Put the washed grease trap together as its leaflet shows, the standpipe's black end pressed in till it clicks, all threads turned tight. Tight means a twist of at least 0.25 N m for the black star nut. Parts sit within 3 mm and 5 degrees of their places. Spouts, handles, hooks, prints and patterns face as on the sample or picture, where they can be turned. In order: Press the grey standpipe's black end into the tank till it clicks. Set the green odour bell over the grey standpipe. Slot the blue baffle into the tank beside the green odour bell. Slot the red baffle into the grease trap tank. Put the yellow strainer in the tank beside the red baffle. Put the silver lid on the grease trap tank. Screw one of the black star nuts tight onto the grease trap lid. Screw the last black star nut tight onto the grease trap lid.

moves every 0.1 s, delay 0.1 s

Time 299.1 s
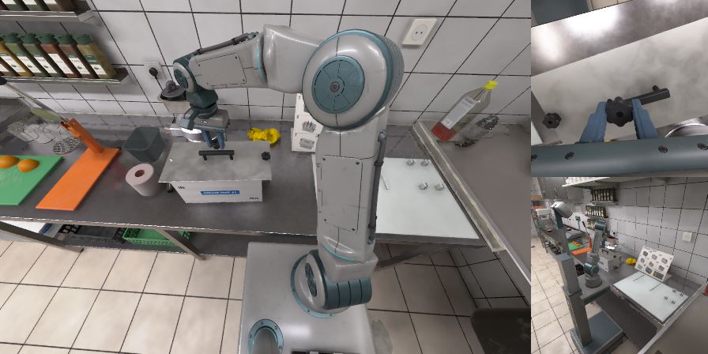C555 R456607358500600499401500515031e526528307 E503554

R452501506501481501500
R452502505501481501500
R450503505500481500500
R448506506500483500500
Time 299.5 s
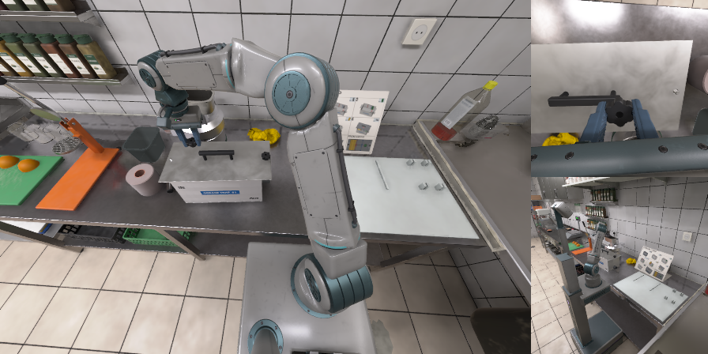C555 R436607360500600499401500487031e513538318 E503554

R447509507500486500500
R455514505501490500500
R465517504501494501500
R480516503500497501500
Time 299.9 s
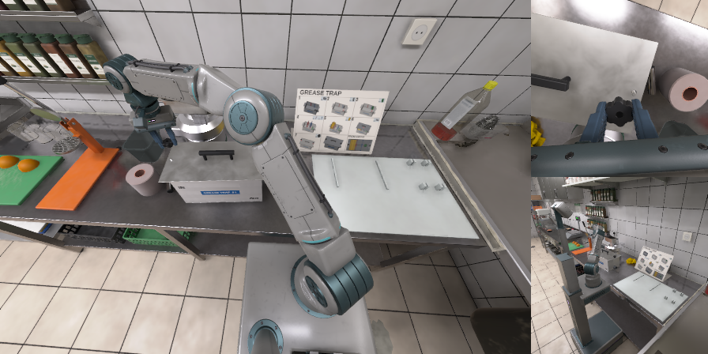C555 R415612362501600499406500466031e493554324 E503554

R492513502
R499507501
R501502500
hold
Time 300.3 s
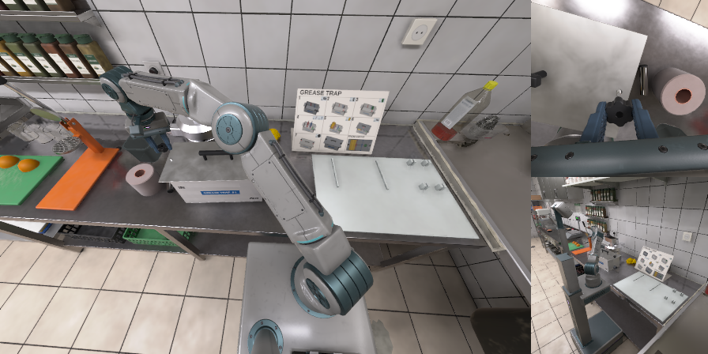C555 R409618363500600499407500463031e488560325 E503554

hold
R501506500
R501513500500499500500
R500520500
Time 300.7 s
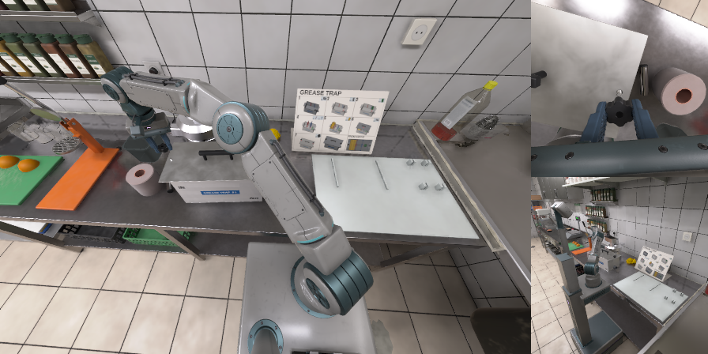C555 R409618363500600499407500463031e488560325 E503554

R500523500
R500520499
R501513500
R500509500
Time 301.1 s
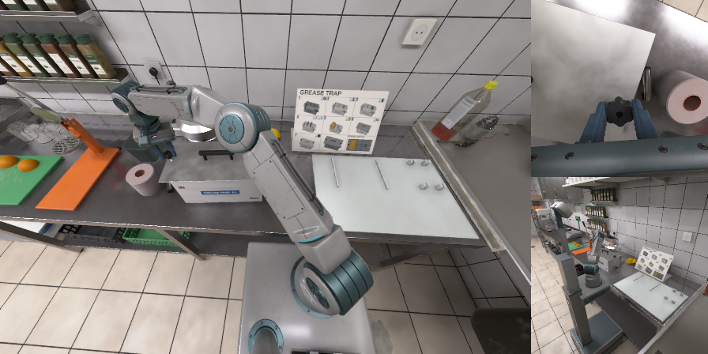C555 R409627363500600499407500463031e489562326 E503554

R500507500
R500504500
hold
hold
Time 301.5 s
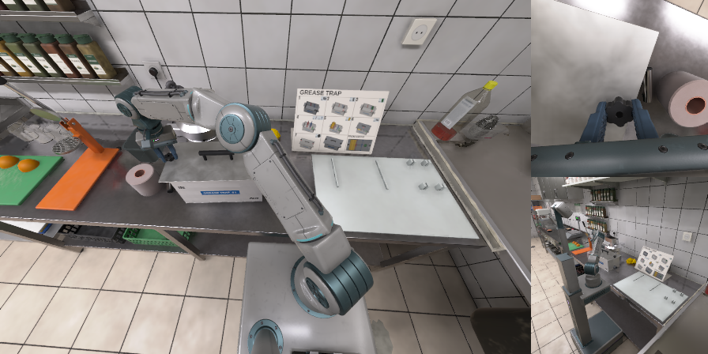C555 R409630363500600499407500463031e489562327 E503554

R500501500500500500508
R501501500500502500500
R501501500500513500500
R501501500500527500500
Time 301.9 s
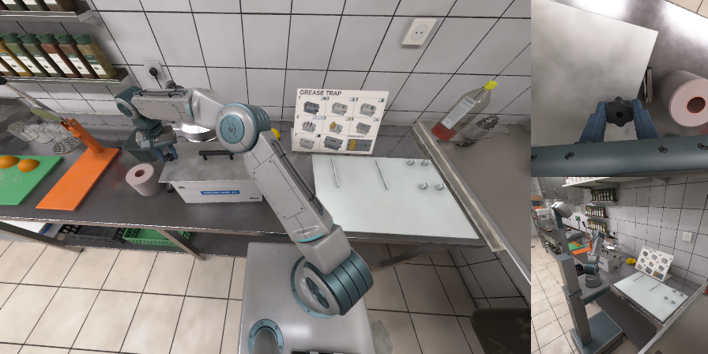C555 R409630363500600499406500466032e489562327 E503554

R501501500500541500500
R500501500500551500500
R501501500500555500500
R501501500500555500500
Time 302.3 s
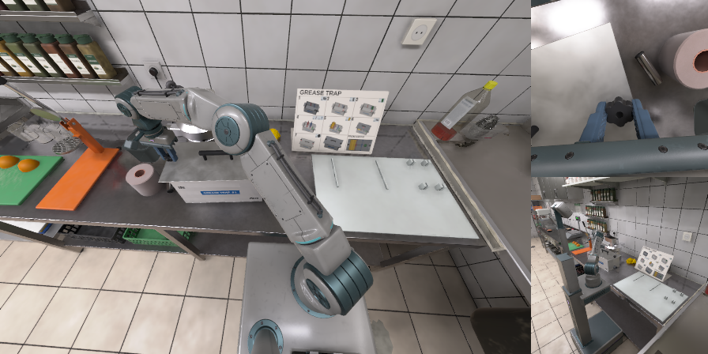C555 R409630363500600499404500528032e488560325 E503554

R501501499500555500500
R501501499500556500500
R501501499500556500500
R501501499500555500500
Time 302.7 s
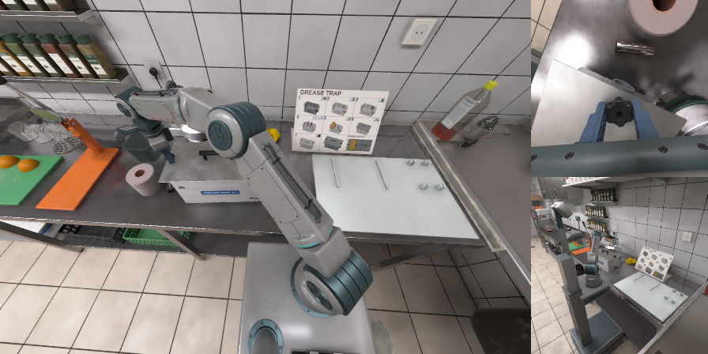C555 R409630363499600499455500589032e486558321 E503554

R501501499500555500500
R501501499500556500500
R501501499500556500500
R501501499500555500500e496499494
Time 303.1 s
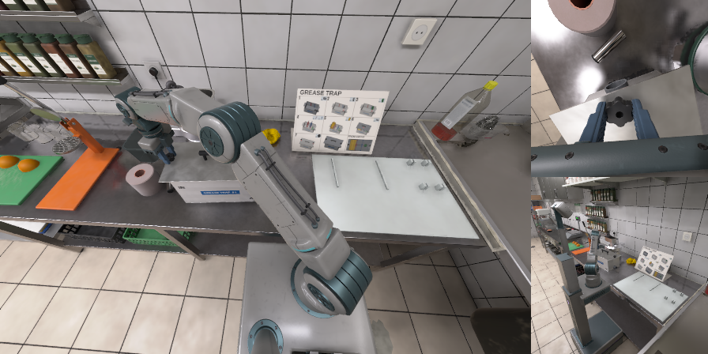C555 R409630363500600500534500594032e483557317 E503554

R501501499500555500500
R501501499500556500500
R501501499500556500500
R501501499500555500500
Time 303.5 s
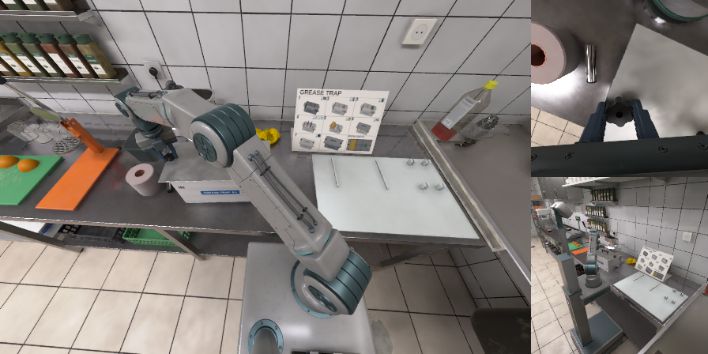C555 R409630363500600500592500539032e481556314 E503554

R501501499500555500500
R501501499500556500500
R501501499500556500500
R500501499500555500500
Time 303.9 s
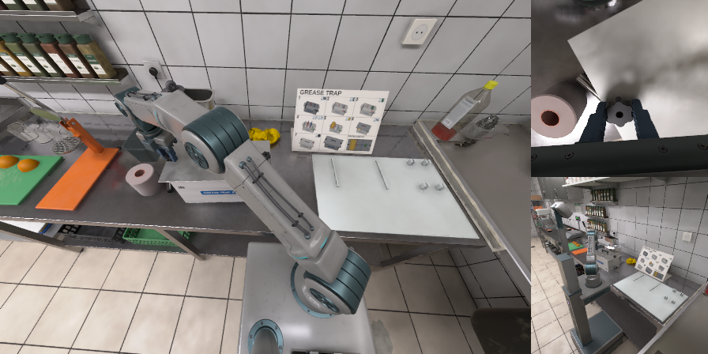C555 R409630363501600500591499460032e478556311 E503554

R500501499500555500500
R500501499500555500500
R500501499500555500500
R500501499500554500500
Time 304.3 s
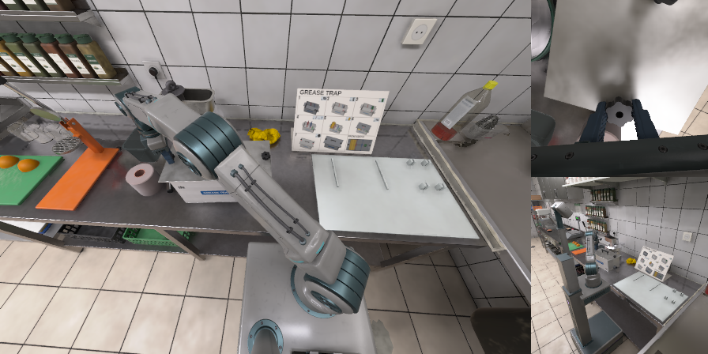C555 R409630363501600499533499406032e475557308 E503554

R500501499500546500500
R500501499500535500500
R500501499500520500500
hold
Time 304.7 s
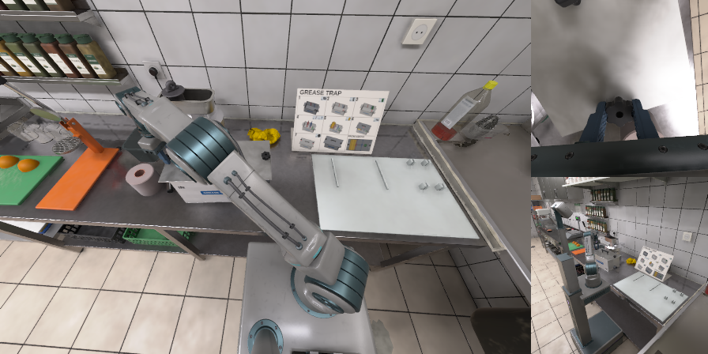C555 R409630363501600499473499404032e473557305 E503554

R500500500500501500500
hold
hold
R500501499500500500512
hold
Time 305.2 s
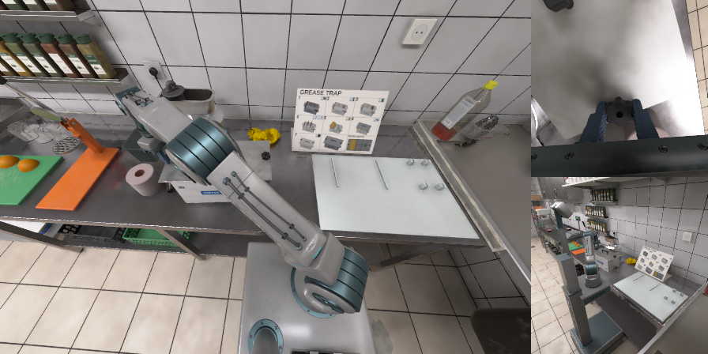C555 R409630363501600499470499405032e473558305 E503554

R500500500
hold
R501499500500497500500
R501499500500486501500
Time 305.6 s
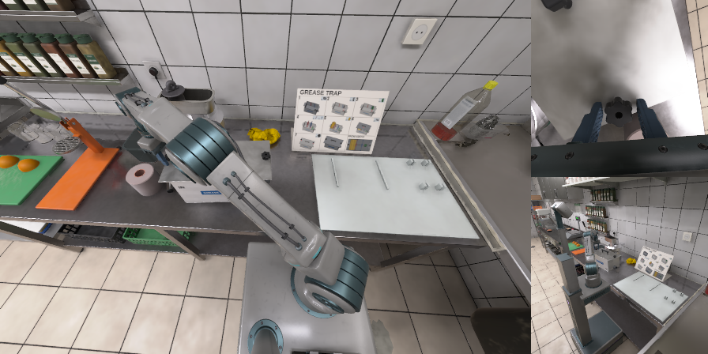C555 R409631363501600499470499405044e473558305 E503554

R501500500501474501500
R501500500500461500500
R500500500500451500500
R500500501500447500500
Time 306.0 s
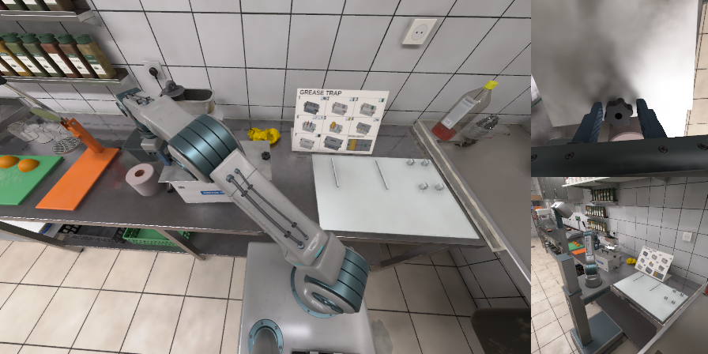C555 R409630363501600499506499400044e474556306 E503554

R500500500500447500500
R500499500500447500500
R500500500500447500500
R500500500500447500500
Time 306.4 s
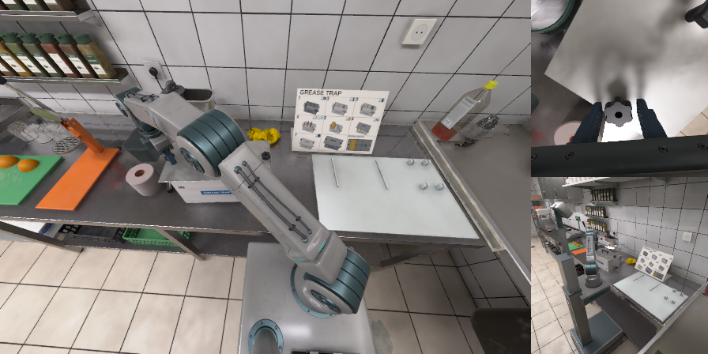C555 R409630363501600499575499434044e477556309 E503554

R500500500500447500500
R500500500500447500500
R501500500500447500500
R501500500500447500500
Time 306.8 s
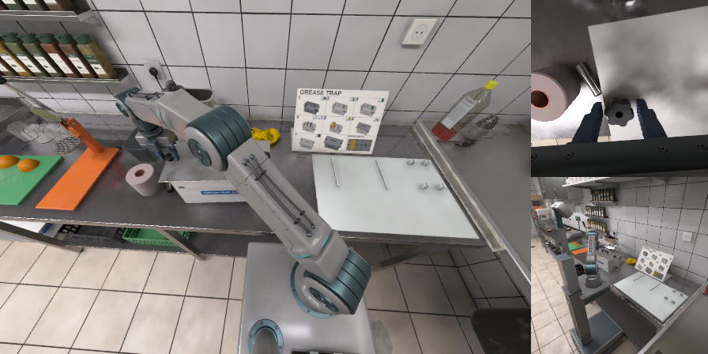C555 R409631363500600500600500507044e480556312 E503554

R500499500500447499500
R500500500500447499500
R500500500500446500500
R501500500500446500500
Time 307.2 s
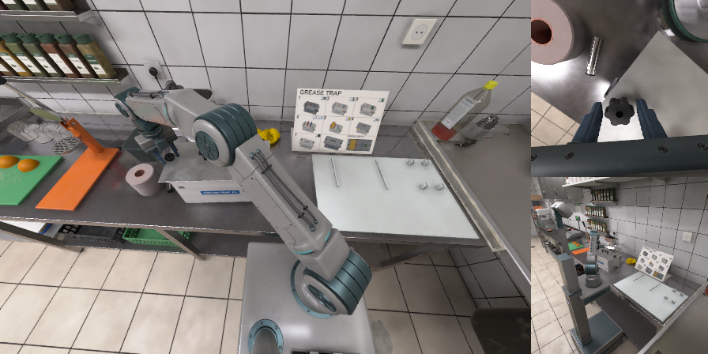C555 R409630363501600500565499576044e482557316 E503554

R500500500500447500500
R500500500500447500500
R500500500500447500500
R501499499500447499500
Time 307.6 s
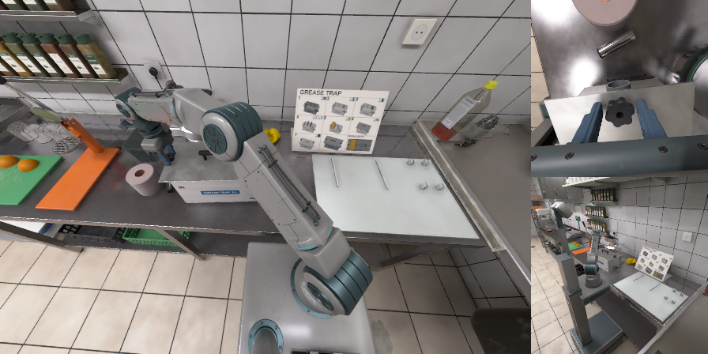C555 R409631363500600500491500600044e485557319 E503554

R500500500500447499500
R500500500500447500500
R500500500500447500500
R500500500500447500500
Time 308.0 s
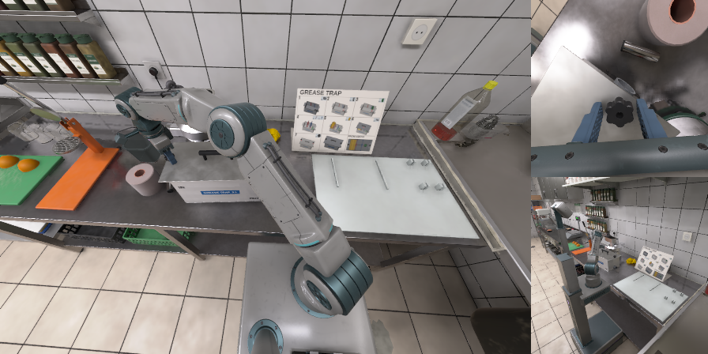C555 R409630363500600500423500564044e487559323 E503554

R500500500500448500500
R500500500500455500500
R501500500500466500500
R500500500500481500500
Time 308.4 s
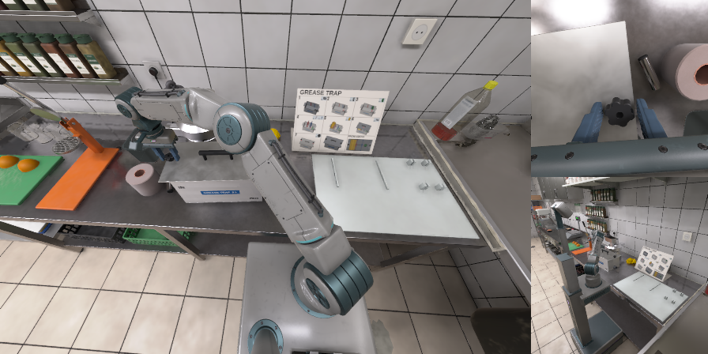C555 R409630363500600500400500495044e488561326 E503554

hold
R500499499500499500500
R500499499500500500485
R500500500
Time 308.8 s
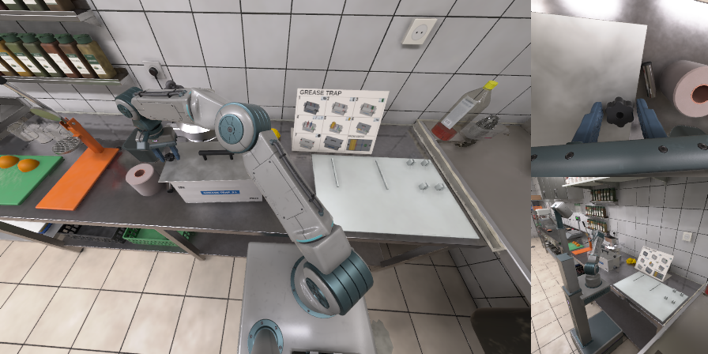C555 R409630363500600500403500478044e489561326 E503554

hold
hold
R500500500500502500500
R500500500500514500500
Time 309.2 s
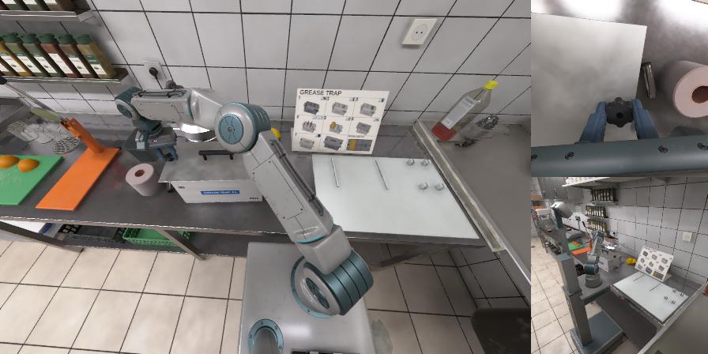C555 R409630363500600500402500478032e489561326 E503554

R500500500500527500500
R501500500500540500500
R501500500500549501500
R501500500500553500500
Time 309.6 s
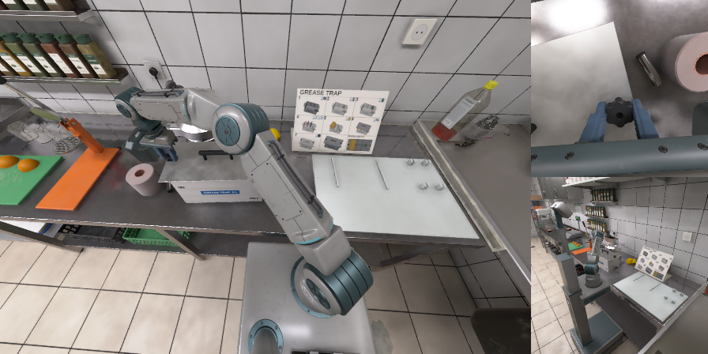C555 R409630363500600500403500523032e488560325 E503554

R501500500500554500500
R501500500500554500500
R501500500500554500500
R501500500500554500500
